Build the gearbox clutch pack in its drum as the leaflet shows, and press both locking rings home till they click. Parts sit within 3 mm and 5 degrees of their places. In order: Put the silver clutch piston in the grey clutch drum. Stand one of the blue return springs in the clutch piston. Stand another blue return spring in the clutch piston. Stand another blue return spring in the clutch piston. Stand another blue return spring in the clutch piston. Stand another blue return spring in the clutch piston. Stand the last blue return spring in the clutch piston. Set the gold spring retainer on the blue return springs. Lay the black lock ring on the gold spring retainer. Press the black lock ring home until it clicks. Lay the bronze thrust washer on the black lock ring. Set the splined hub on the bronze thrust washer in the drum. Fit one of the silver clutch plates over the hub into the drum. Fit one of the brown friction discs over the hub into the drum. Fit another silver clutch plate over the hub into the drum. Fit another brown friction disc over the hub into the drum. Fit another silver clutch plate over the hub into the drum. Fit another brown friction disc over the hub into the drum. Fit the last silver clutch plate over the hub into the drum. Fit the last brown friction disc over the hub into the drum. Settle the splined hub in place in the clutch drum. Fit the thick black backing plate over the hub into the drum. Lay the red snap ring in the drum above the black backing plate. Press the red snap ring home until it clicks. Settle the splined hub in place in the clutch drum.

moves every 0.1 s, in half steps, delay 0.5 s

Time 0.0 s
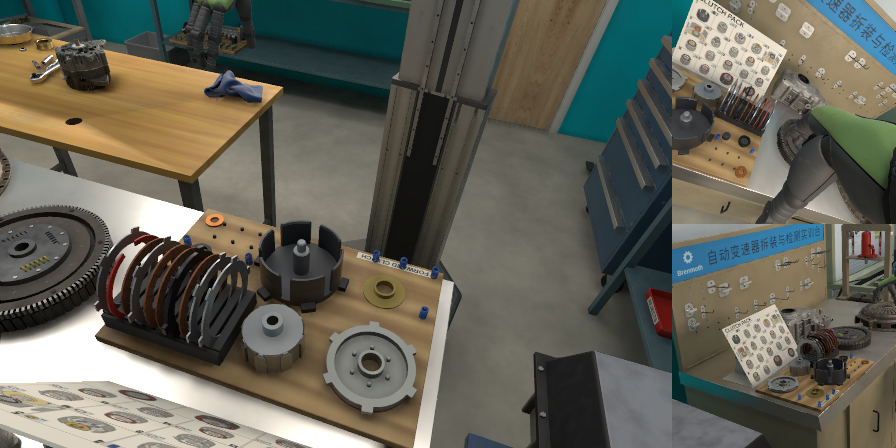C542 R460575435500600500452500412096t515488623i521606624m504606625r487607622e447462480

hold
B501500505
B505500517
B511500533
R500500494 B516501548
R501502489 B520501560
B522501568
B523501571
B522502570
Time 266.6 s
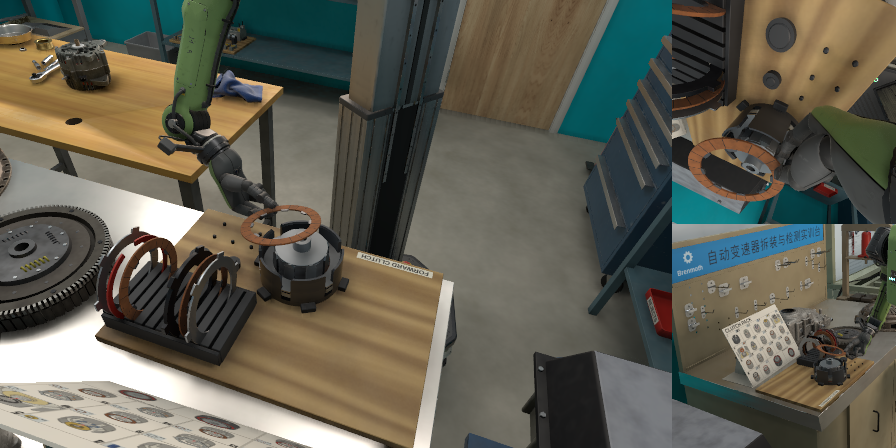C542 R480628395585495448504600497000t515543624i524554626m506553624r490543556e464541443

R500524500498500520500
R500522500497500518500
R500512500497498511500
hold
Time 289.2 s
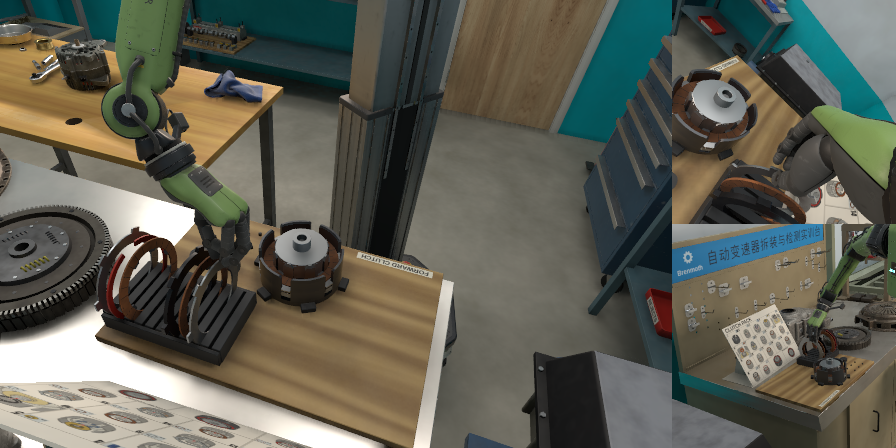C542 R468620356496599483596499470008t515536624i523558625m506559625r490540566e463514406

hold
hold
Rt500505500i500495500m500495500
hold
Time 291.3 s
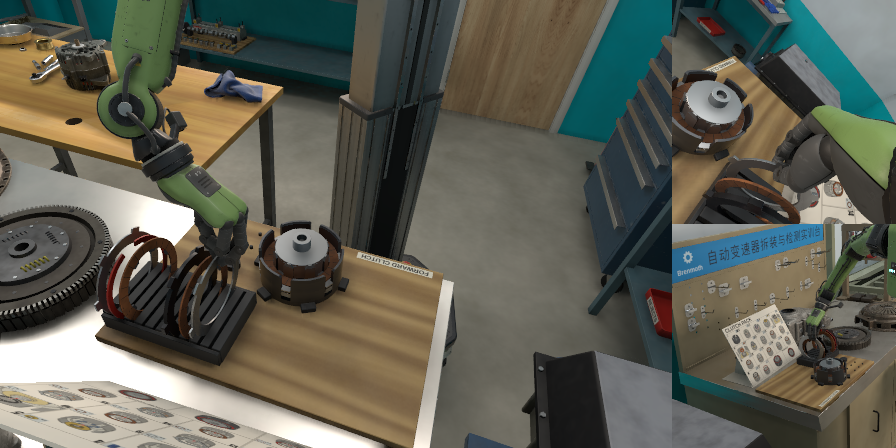C542 R467617354496599486595499470000t515541624i523552625m506553624r490541558e464513404

R534496487470456499500
R536504489466454500500
R536510493465456503500
R535514497464456505500
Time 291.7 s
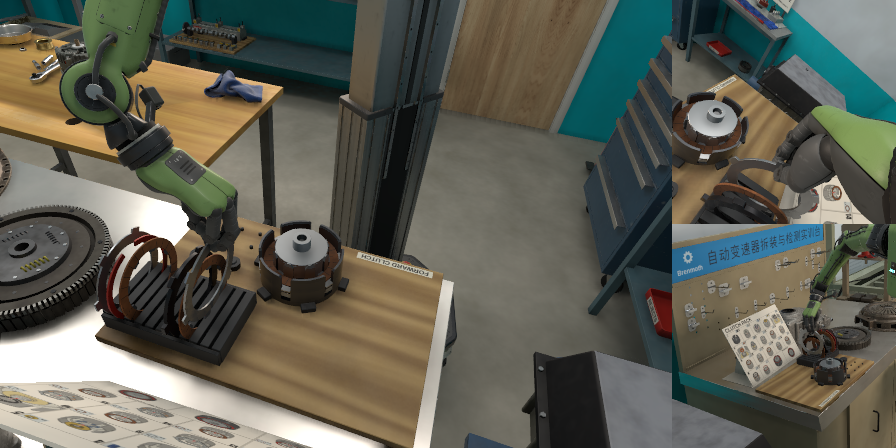C542 R467608352501600497597498476000t515541624i524552625m506552624r490542556e466508397

R530518503464458507500
R526522509463458508500
R521524514463460510500
R516526518461460510500
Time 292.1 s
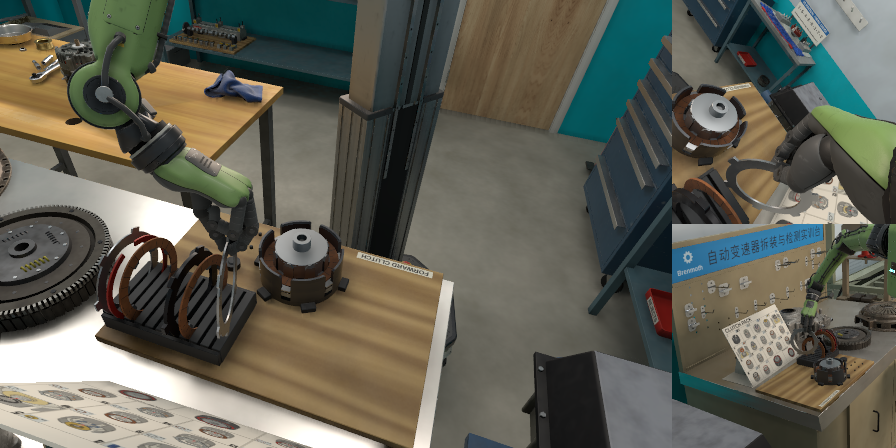C542 R473607348506597478600496507000t515541624i524552625m506553624r490542556e467507395

R514528523462462512500
R510528526460462513500
R508524527460462513500
R507522527461462515500
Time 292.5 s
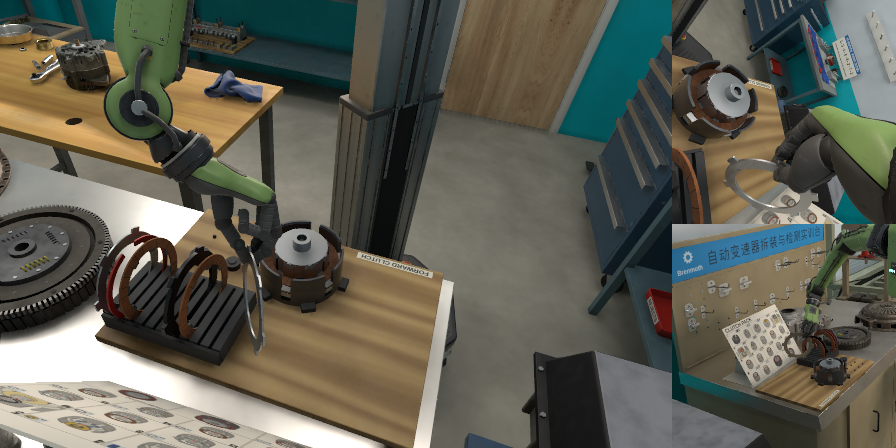C542 R480611347512589456592506538000t515541624i524552625m506553624r490542556e467507396

R507522529461462515500
R506520532461464515500
R504518532462464514500
R504516532462462514500
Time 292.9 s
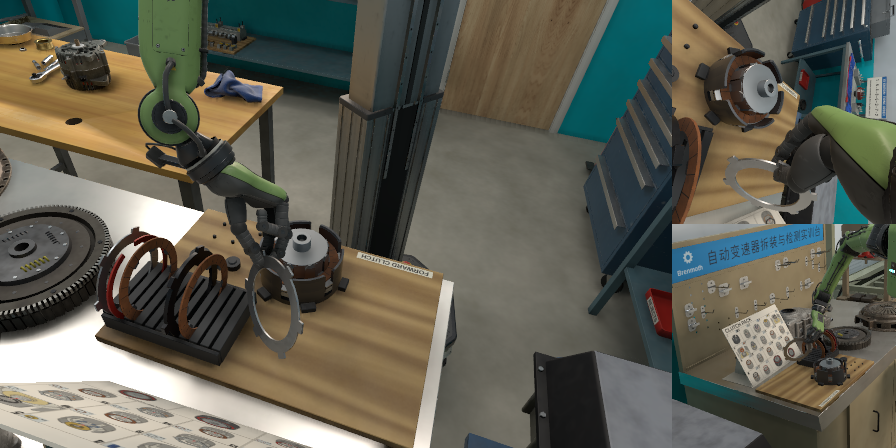C542 R484616351521575437577527558000t515541624i524552625m506553625r490542556e465509400

R502514533462462514500
R500512534464462513500
R499508538464460513500
R496504541464460511500
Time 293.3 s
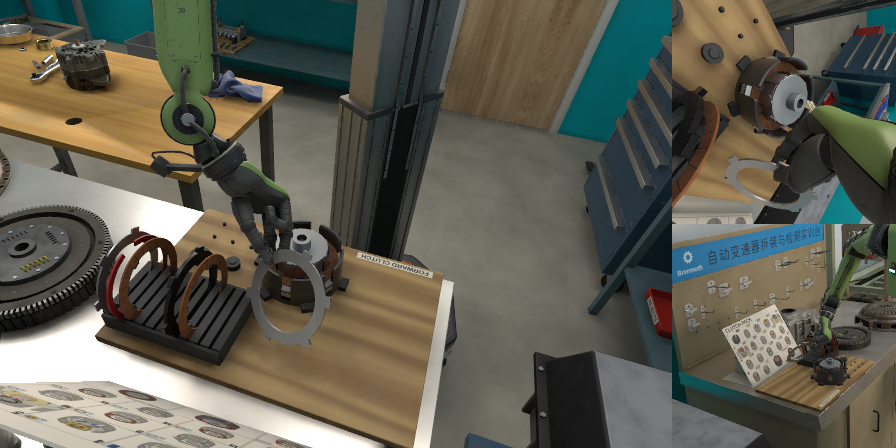C542 R485621358534556424553555565000t515541624i524552625m506553625r490542556e462514410

R494500546464460507500
R492496549463460503500
R490498556460462500500t505536480m499481488r500501499
R486500561458468499500
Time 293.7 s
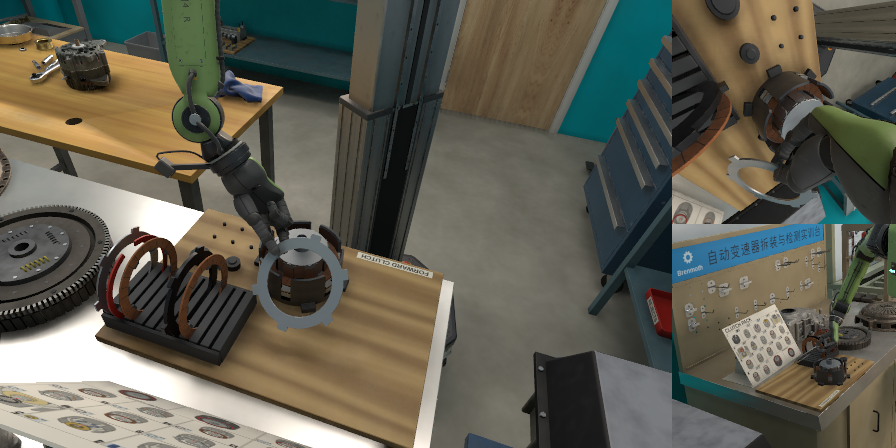C542 R486623364549541423531574560000t515541624i524552625m506553625r490542556e461517416

R480508569455476497500
R476518575452486501500
R477526566456494501500
R484528549465500501500
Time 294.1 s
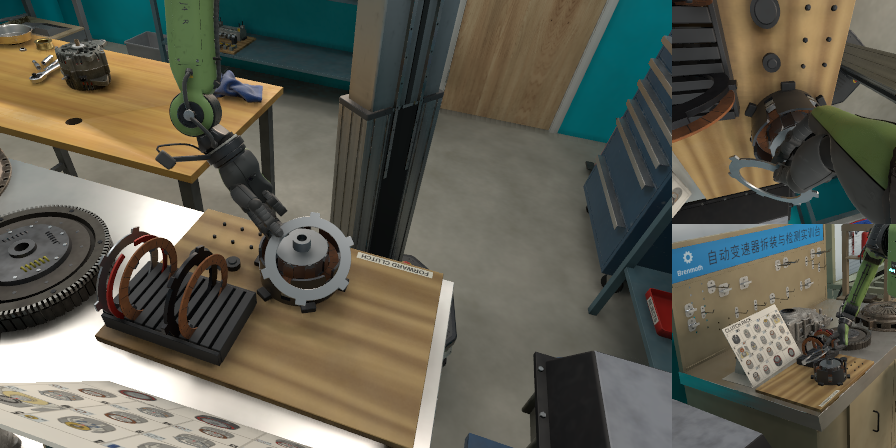C542 R486623375571523433509591541000t515540624i524552625m506553624r490542556e460522428

R492520528477502501500
R499510511490500501500
hold
hold
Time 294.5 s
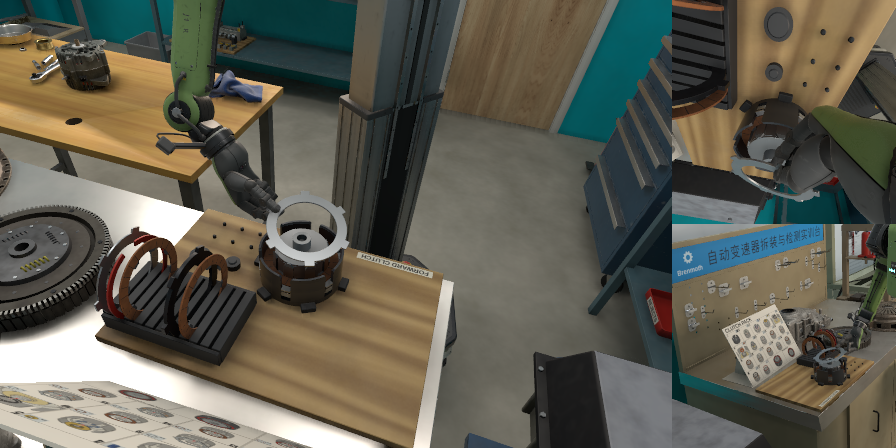C542 R482624388580504440505599515000t515540624i524551625m506552624r490543555e462530439

hold
R492502494499506492500
R488508487500514487500
R489516487499518484500
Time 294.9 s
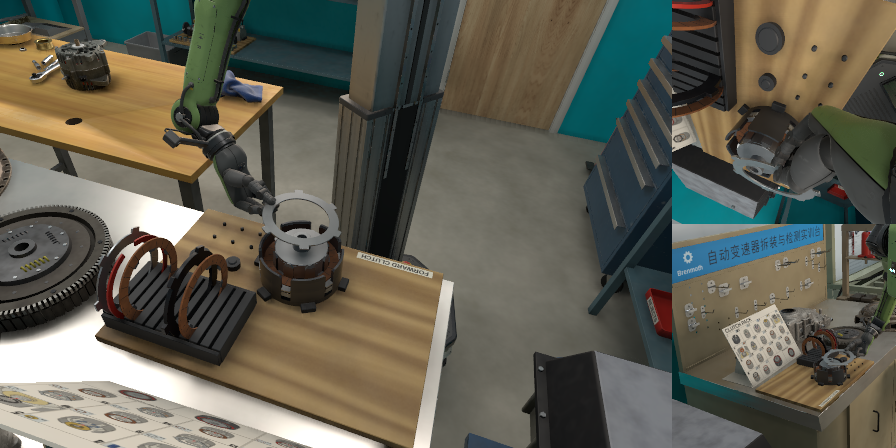C542 R480628395580495440504600496000t515540624i524551625m506552624r490543555e469540446

R493520490499520484500
R500526500503522482500
R504528507507522483500
R508528512510522480500
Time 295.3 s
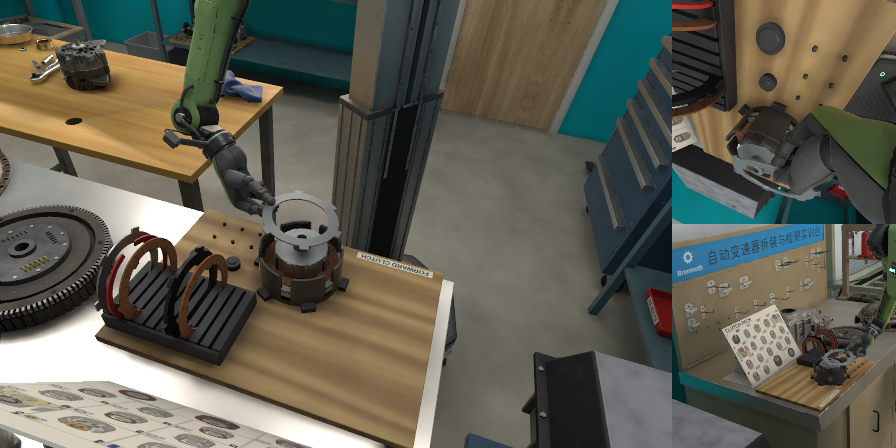C542 R479628394578492437507600496000t515540624i524551625m506552624r490543555e471544445

R510524512512520479500
R511520509510516480500
R511516507509514482500
R508510506
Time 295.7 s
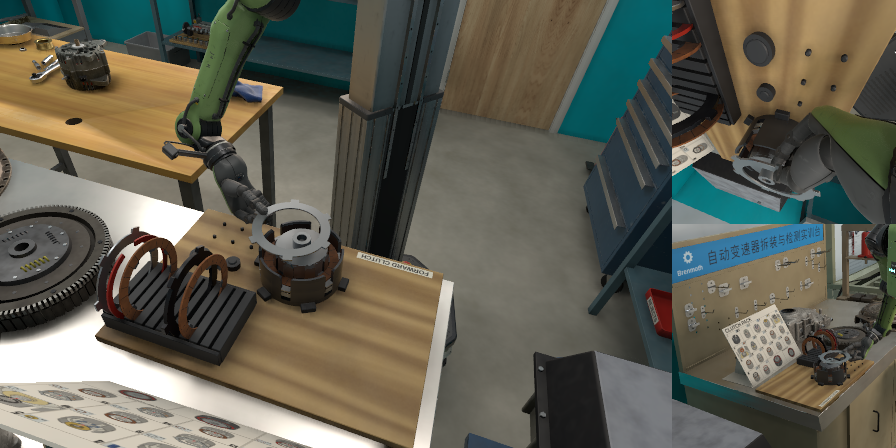C542 R477632393567485428516599495000t515540624i524551625m506552624r490543555e477552444

R503502503503504497500t507538479i495485492
hold
hold
Rt505530485i495489494m499485491
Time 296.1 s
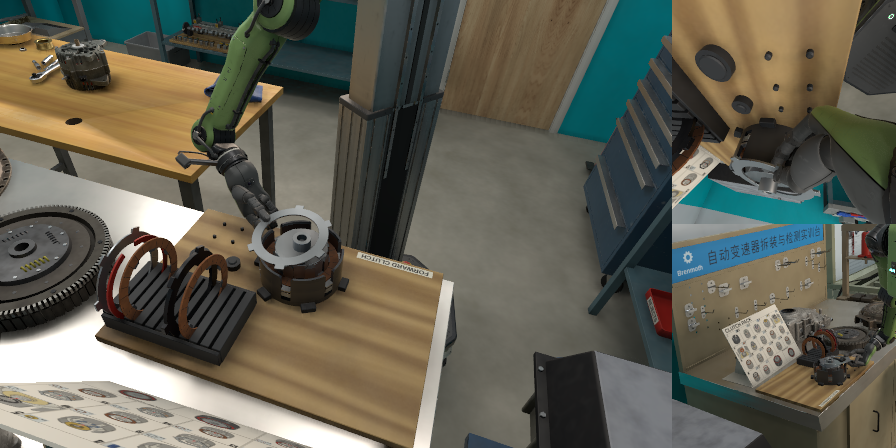C542 R478637394554483417530595500000t515540624i524551624m506552624r490543555e484559443

R499500503t502511496i498497498m500495497
R492502509503500501500t500499500i500501500m500501500
R485502517505500503500t500498500i500502500m500502500
R479492526505498503500t500497500i500503500m499502500
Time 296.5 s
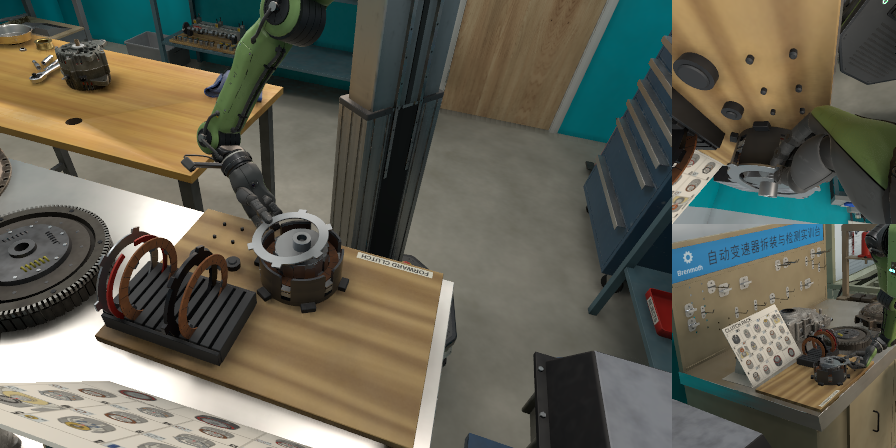C542 R479638395549483415534594501000t514539624i525549624m506553624r490543555e487560442

R475480527503496501500t501497500i501505500m499503500
R481468519496492499500t501495500i500508501m500505500r500498504
R489462512492490496500t501497500i499508501m500506500r500499505
R497474505i499505501m501504500r500500506
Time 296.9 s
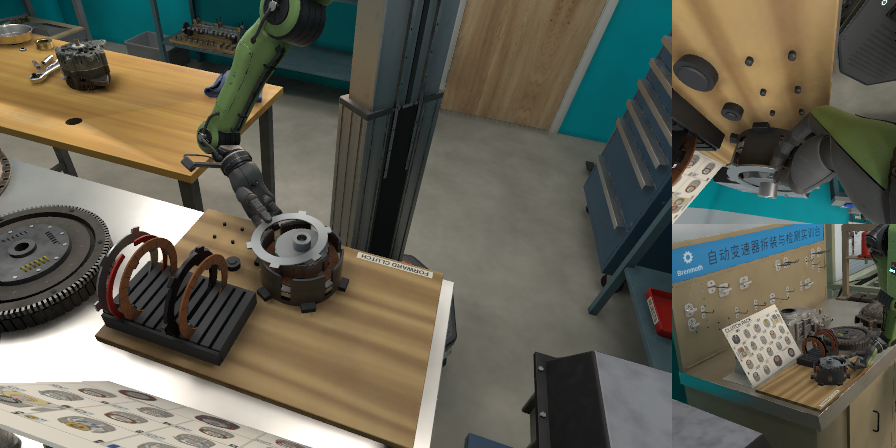C542 R478639396549484414534594502000t514538624i525550624m506554625r490543555e486560443

R500490500497498499500i499502500m500501500r500499506
R502498499i498501500
Rm500499500r500498504
hold
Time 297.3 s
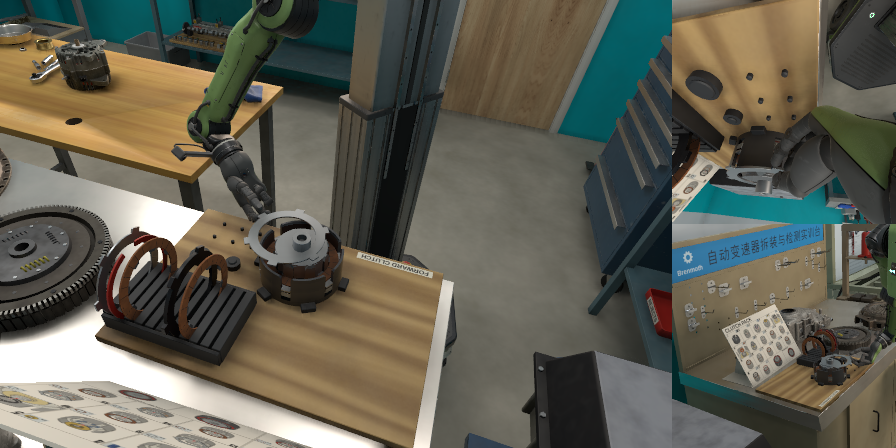C542 R474635401552485416533594504008t514534624i526555624m505559625r490543556e483558445

hold
Rt500499501i500500501
Rt500490502i500511503m499494496
Rt500474502i499526502m499482476
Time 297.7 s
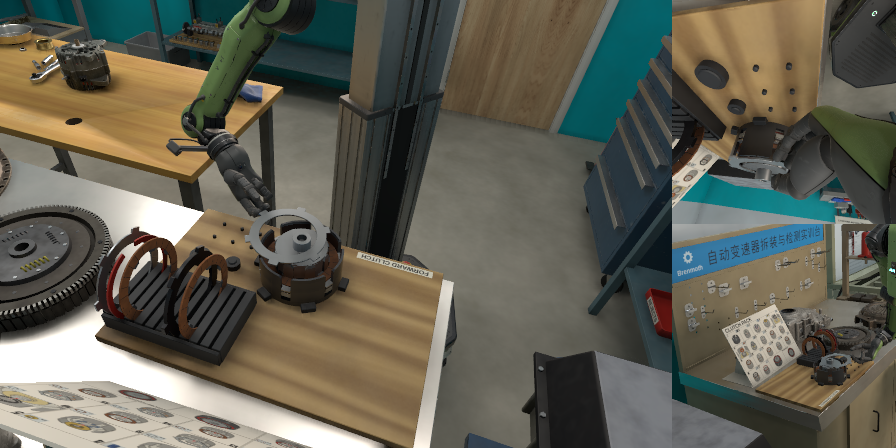C542 R474632401554483418534594502015t515532624i524563625m506562625r490541564e482556445

Rt500463499i496534498m500481459
Rt501466496i493530495m501491460
Rt501479496i494518496m501499477
Ri495507498m501500492
